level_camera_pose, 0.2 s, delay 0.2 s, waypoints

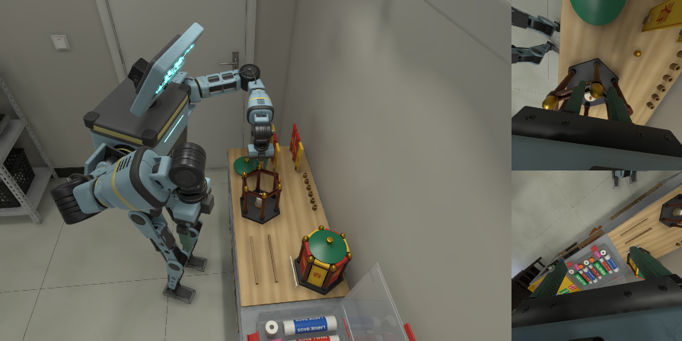R -116 680 467, 0 100 0, 25 0 97, 110. L 65 1069 1063, 0 100 0, 99 0 12, 38. Base. Camera 1273, 3 72 70, 100 -4 0
R471670367500600500525500597110 L516767516500600500599500512038 B500500500

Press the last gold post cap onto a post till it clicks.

R471670367500600500524500597110 L516763516500600499599500512038
